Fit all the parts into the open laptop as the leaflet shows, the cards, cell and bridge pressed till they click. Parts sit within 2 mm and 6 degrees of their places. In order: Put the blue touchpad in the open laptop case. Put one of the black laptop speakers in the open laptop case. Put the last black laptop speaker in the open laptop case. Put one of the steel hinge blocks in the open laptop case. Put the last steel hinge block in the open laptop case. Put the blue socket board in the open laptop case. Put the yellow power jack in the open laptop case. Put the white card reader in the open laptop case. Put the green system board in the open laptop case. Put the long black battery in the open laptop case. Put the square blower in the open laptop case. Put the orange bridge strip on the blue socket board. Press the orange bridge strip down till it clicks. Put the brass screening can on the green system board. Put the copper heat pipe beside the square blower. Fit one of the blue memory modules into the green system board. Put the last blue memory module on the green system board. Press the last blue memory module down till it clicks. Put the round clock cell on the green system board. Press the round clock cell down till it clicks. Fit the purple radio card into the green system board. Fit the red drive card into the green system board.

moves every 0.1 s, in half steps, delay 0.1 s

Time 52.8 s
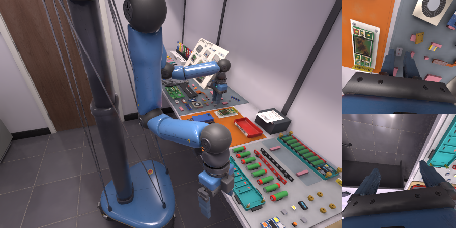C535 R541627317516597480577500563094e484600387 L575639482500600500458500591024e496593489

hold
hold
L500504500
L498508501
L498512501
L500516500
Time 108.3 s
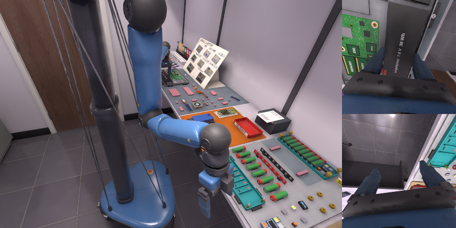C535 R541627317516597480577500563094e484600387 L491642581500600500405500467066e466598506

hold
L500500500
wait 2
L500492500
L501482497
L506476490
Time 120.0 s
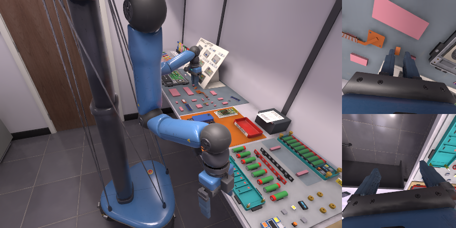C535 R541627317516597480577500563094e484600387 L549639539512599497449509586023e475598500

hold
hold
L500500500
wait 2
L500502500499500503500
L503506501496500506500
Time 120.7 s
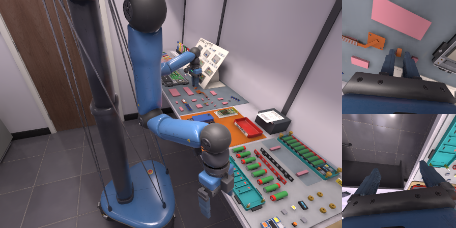C535 R541627317516597480577500563094e484600387 L549640539512599497450509586023e475598500

L503512501495500512500
L503514501496500513500
L502510499497500511500
L502506499499500507500
L500506500
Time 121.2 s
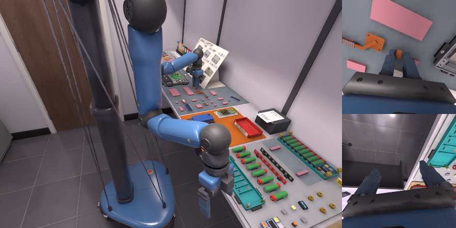C535 R541627317516597480577500563094e484600387 L549643539503600493449507586023e480597503

L500504500
L500504500
L500504500
hold
hold
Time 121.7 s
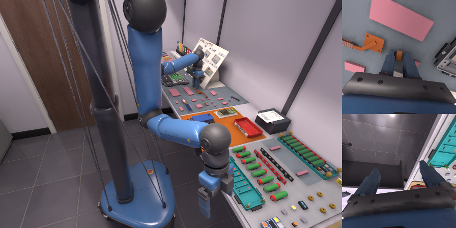C535 R541627317516597480577500563094e484600387 L550644539502600493449506586023e480597503

L500500500498500501487
hold
hold
hold
hold
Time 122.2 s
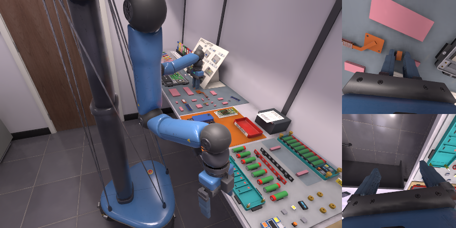C535 R541627317516597480577500563094e484600387 L550644539501600493449507586023e481597503

hold
hold
hold
L498490501
L498480501
L497472504502504499500
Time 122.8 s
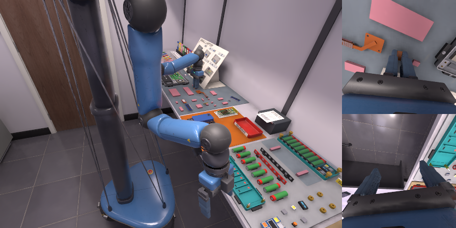C535 R541627317516597480577500563094e484600387 L549643539501600493449507586012e481597503

L492468511503508501500
L484476526504518503500
L474490542506528504500
L463498559509540504500
L454500573512550505500
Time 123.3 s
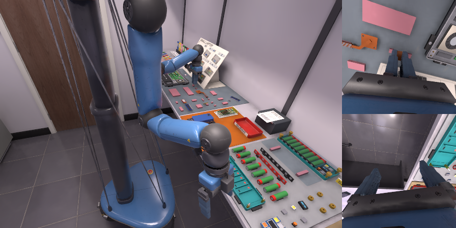C535 R541627317516597480577500563094e484600387 L546637545499600496461503592012e481596505

L450500582514554509500
L447500585513558512500
L446498588513558512500
L446498588514558513500
L446498588513558516500
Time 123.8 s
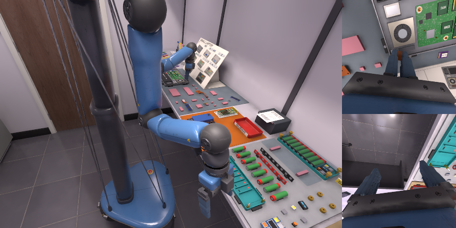C535 R541627317516597480577500563094e484600387 L532637567493599509512492599012e479596509

L447498590512558519500
L447498590512558519500
L446498588512556519500
L447498590511556521500
L449498589512556523500
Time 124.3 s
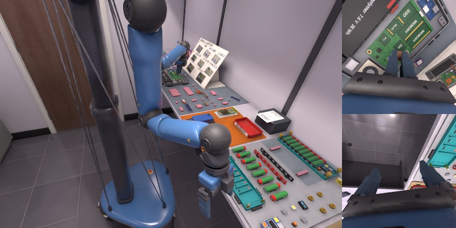C535 R541627317516597480577500563094e484600386 L517637591486596525563490577012e478595514

L453498580509552522500
L460500570508544520500
L469508554506534517500
L479516538504524512500
L489516522504514507500
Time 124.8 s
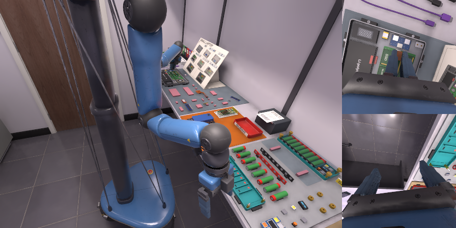C535 R541627317516597480577500563094e484600386 L504638612482590539592502539012e477594520

L496512509504506503500
hold
L500502500
hold
hold
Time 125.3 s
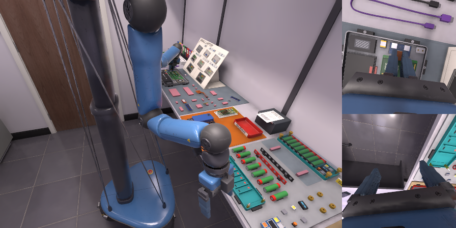C535 R541627317516597480577500563094e484600387 L503641615482589541594503535012e476594520

L500502500
L500504500
L500506500
L500506500
hold
L500502500
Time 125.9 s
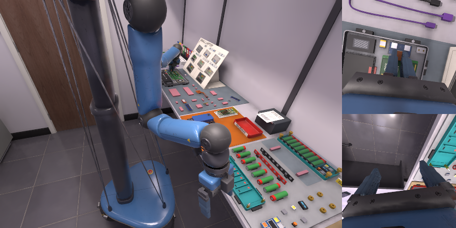C535 R541627317516597480577500563094e484600387 L503642615482589541594503535012e476594520

hold
hold
hold
L499498503500502500500
hold
hold
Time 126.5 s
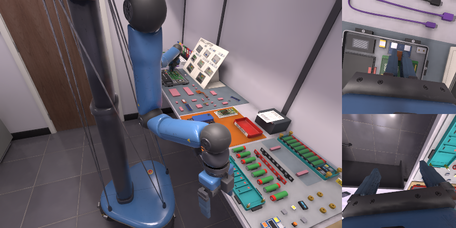C535 R541627317516597480577500563094e484600387 L503642615482589541594503534012e476594520

hold
L500500500500500500504
hold
hold
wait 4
L500492500
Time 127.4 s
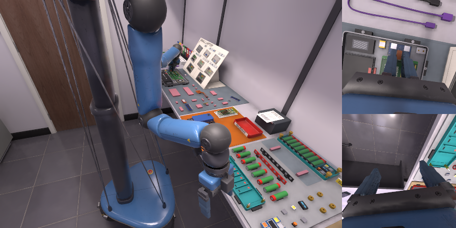C535 R541627317516597480577500563094e484600387 L503642615482589541594503534016e476594520

L500486500
L500490500497500499500
L500496500492500497500
L500500500488500495500
L500500500483500493484
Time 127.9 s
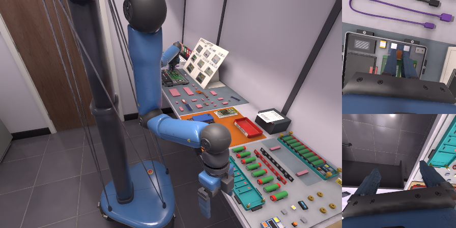C535 R541627317516597480577500563094e484600387 L503640615484592537594503534016e477593523

L499502498475500490500
L499502498471500488500
L501502497470502486500
L501500497471502488500
L500500500475500490500
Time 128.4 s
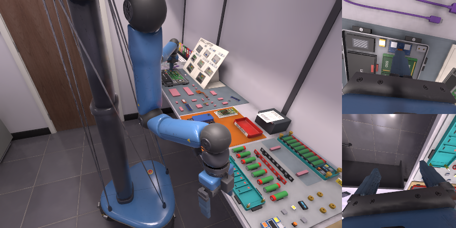C535 R541627317516597480577500563094e484600386 L503641615494599515595501533000e477589531

L500500500479500490500
L499498498486500494500
L501498497492500497500
hold
hold
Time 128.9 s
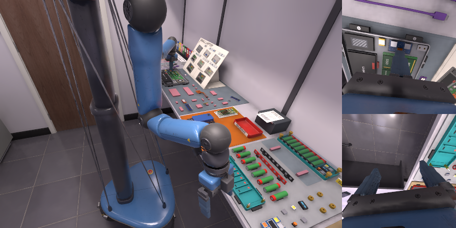C535 R541627317516597480577500563094e484600386 L504641614500600500595500533000e477585539

hold
L500504500
L498508501
L498512501
L500514500
L500516500
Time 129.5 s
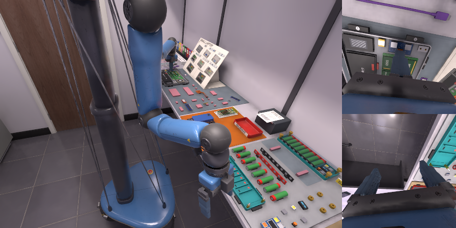C535 R541627317516597480577500563094e484600387 L503642614500600500595500533000e477585539

L500520500
L500522500
L500524500
hold
hold
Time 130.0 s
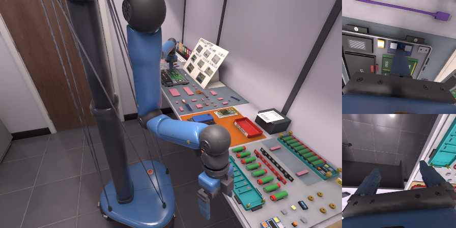C535 R540627317516597481577500563094e484599387 L503643614500600501595500533000e478584539

L499528498
L499532498
L500536500
L500540500
hold
hold
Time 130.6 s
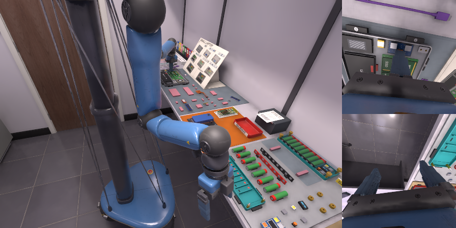C535 R540628316516597481577500563094e484600387 L503643614500600501595499533000e478584540

hold
L499544498
L499548498
L499552498
L499554498
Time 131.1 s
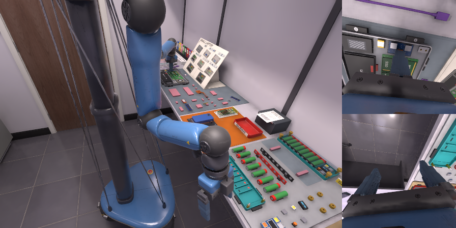C535 R540628316516597481577499563094e484600387 L504643614500600502595499533000e478584540

L499556498
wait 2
L499548498
L499536498
L499518498
L499500498
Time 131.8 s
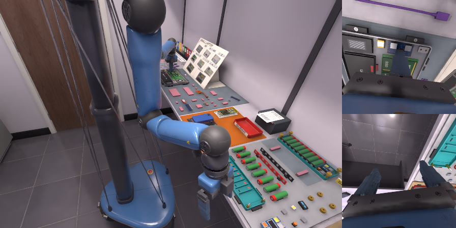C535 R540628316516597481577500563094e484600387 L504643615500600501595500533000e478584540

L502488499
L502482499500500500518
L498484496
L498492496
hold
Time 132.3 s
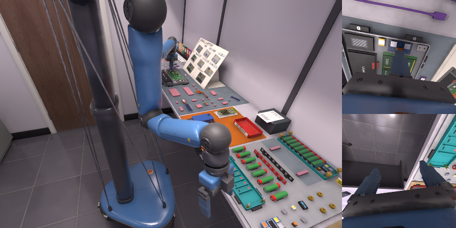C535 R541627317516597480577500563094e484600386 L504640614500600500595500533000e478585539

hold
hold
hold
hold
hold
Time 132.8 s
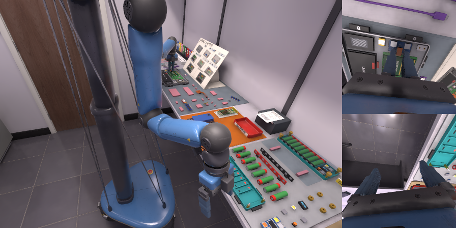C535 R541627317516597480577500563094e484600386 L504641615500600500595500533018e478585539

hold
hold
L501506502
L501510502
L500508500
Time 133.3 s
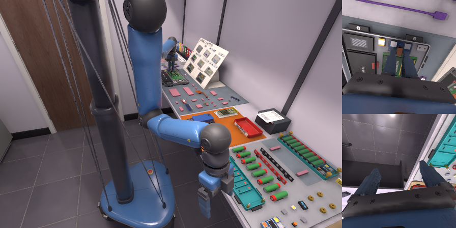C535 R541627317516597480577500563094e484600386 L504642614500600500595500533018e478585539

L500508500
L499508498
L500506500
L500504500
L500502500
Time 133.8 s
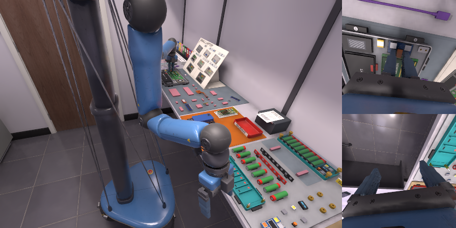C535 R541627317516597480577500563094e484600386 L504643614500600500595500533018e478585539

L500502500500500500492
hold
hold
hold
hold
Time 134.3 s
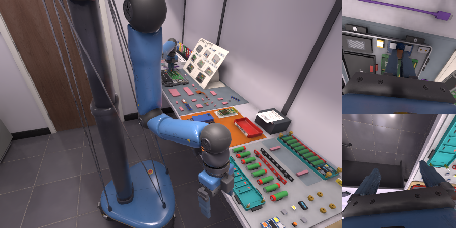C535 R541627317516597480577500563094e484600386 L504644614500600500595500533012e478585539

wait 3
L500498500
L500494500
L499494498
L499496498
L500498496
L500498496
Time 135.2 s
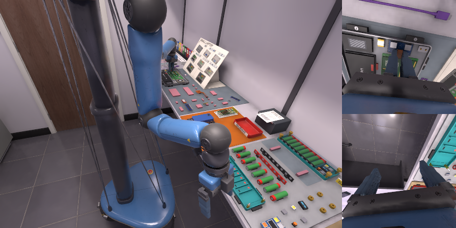C535 R541627317516597480577500563094e484600386 L504643614500600500595500533012e478585539

hold
hold
L500502500
hold
L500502500
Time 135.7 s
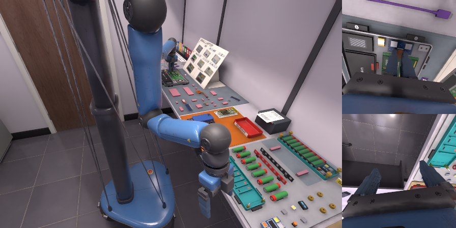C535 R541627317516597480577500563094e484600386 L504643614500600500595500533012e477585538

L500502500
L500502500
L500502500
hold
hold
L499500498
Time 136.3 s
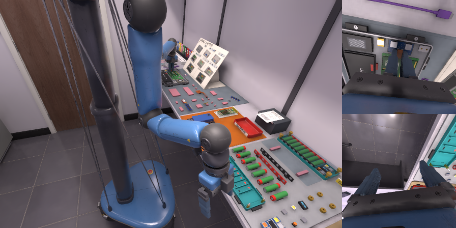C535 R541627317516597480577500563094e484600387 L504643614500600500595500533012e477585539

hold
hold
L502500499500500500503
hold
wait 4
L499494498
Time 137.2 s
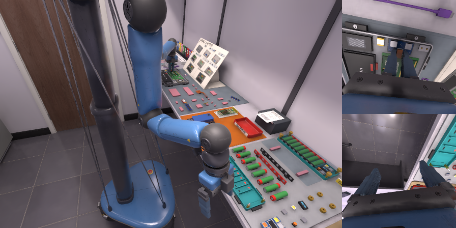C535 R541627317516597480577500563094e484600387 L504643613500600500595500533015e477585538

L498488501
L497490504
L498494505
hold
hold
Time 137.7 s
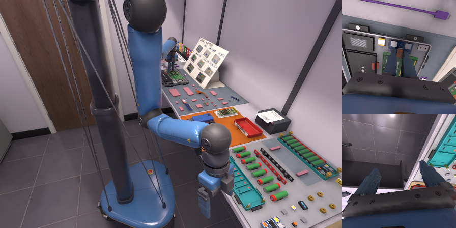C535 R541627317516597480577500563094e484600387 L504642614500600500595500533015e477585539

L498500501500500500484
hold
hold
hold
hold
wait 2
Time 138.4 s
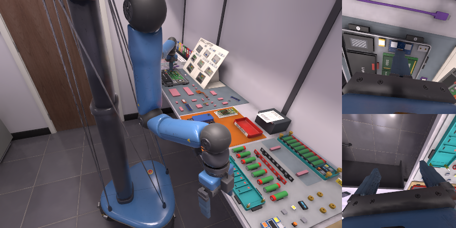C535 R541627317516597480577500563094e484600387 L503642614500600500595500533000e477585539

hold
L500502500
L500504500
L500510500
L500514500
L500514500
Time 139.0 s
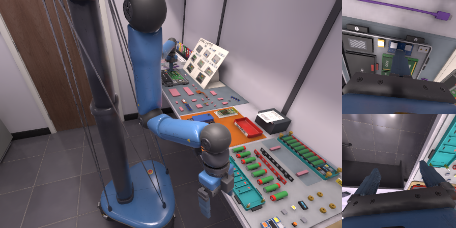C535 R541627317516597480577500563094e484600387 L504643614500600500595500533000e477585539

L499520498
L499524498
L500524500
hold
hold
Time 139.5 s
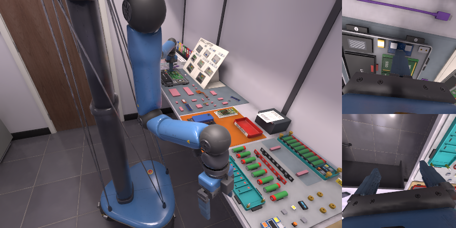C535 R540627317516597481577500563094e484599387 L503643614500600501595500533000e478584539

L499514498
L501502497
L503484489497500499500
L509466478496498497500
L517466458495496496500
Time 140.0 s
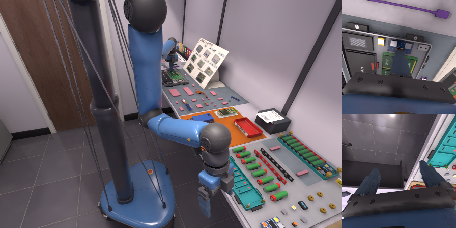C535 R541627318516597480577500563094e484600387 L504641613500600499594500533000e477585538

L526478437495496494534
L535492419492494493500
L540498407487492493500
L542502402486494491500
L544502401486494491500
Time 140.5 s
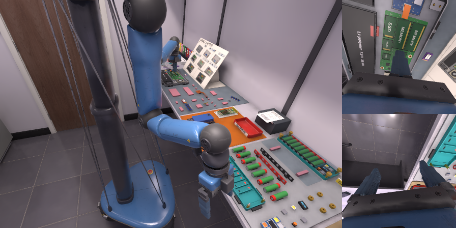C535 R541627317516597480577500563094e484600386 L514637590508599491592496539009e476592524

L545500398486492491500
L546498398486492491500
L544498397486492491500
L545500398486492491500
L545500398485492492500
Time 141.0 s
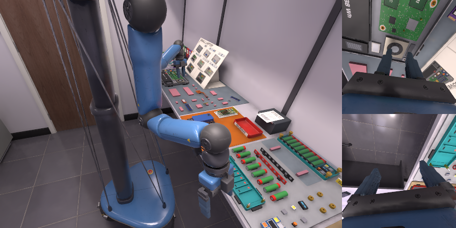C535 R541627317516597480577500563094e484600387 L525637564516597482589494545034e474597512

L545500398485492492500
L545500398485492492500
L546498400485492492500
L546498400487494493500
L545498398487494493500
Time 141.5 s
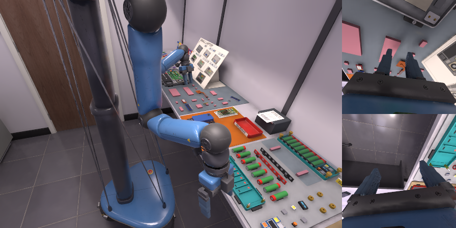C535 R541627317516597480577500563094e484600387 L538637536524593470585495552034e469599500

L546498398485492492500
L546498398485492492500
L545498398485494492500
L544498401485494492500
L544498406485492492500
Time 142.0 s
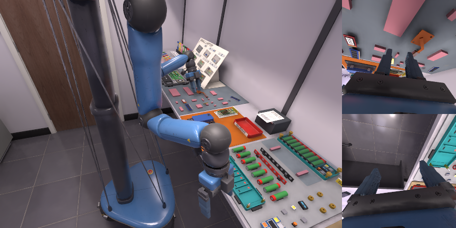C535 R541627317516597480577500563094e484600387 L550636508531586461581497558034e463600493

L541502414486494494500
L530512431489496497500
L522518451492496497500
L515518472
L508514489498500496500
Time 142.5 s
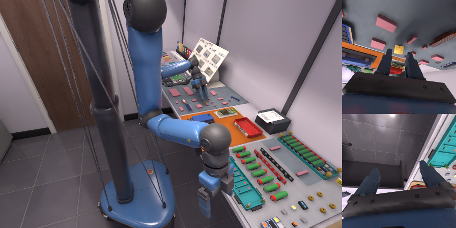C535 R541627317516597480577500563094e484600387 L558639489536581454578500562034e461600492

L504508498
hold
hold
hold
L502502499
L503506496
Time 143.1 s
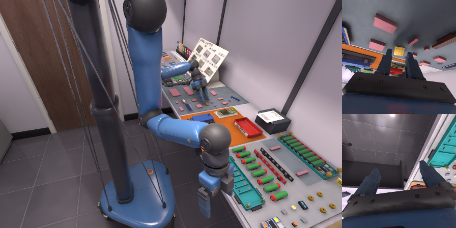C535 R541627317516597480577500563094e484600387 L559640488537581454579499562034e461600492

L504510495
L505512493
L504510494
L503506496
L504504498
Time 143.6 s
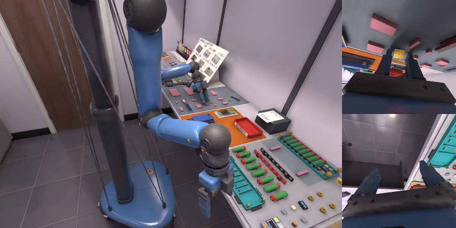C535 R541627317516597480577500563094e484600387 L560643487537581454579499562034e462600492

L503504496
hold
L500502500
L500502500500500500487
hold
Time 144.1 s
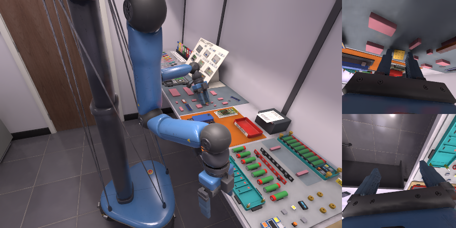C535 R541627317516597480577500563094e484600387 L561644486537581454579499562034e462600492

hold
hold
hold
hold
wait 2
L497492504
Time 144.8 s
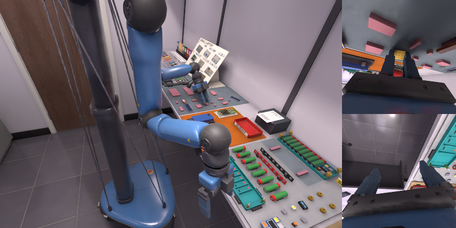C535 R541627317516597480577500563094e484600387 L561644486537581454579499562023e462600492

L494486505
L496478505
L499470503500498500500
L500468504500494500500
L499472507499488498500
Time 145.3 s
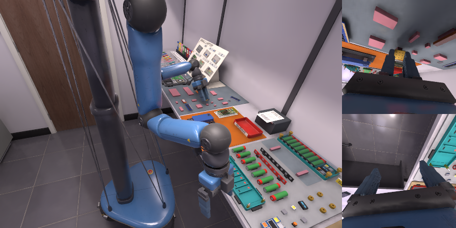C535 R541627317516597480577500563094e484600387 L560638487538581454578499563023e462600492

L498484514501476497500
L497494524502464495500
L494500532501452493500
L493498539500442491500
L489498548499438489500
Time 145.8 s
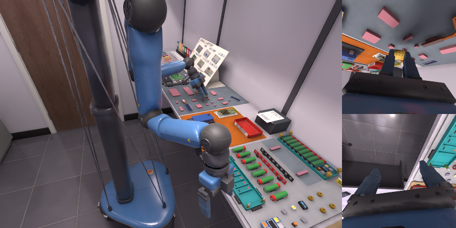C535 R541627317516597480577500563094e484600386 L559636495556578474547495588023e450599489

L485498555499438489500
L484498560497438490500
L481498564496438488500
L480498566496438488500
L477498566495438489500
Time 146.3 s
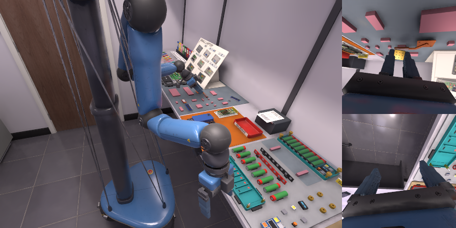C535 R541627317516597480577500563094e484600386 L554635512569571510489496599023e436596485

L477498566494438488500
L476498566494438488500
L475500565492438488500
L474500563491438487500
L472500564488438486500
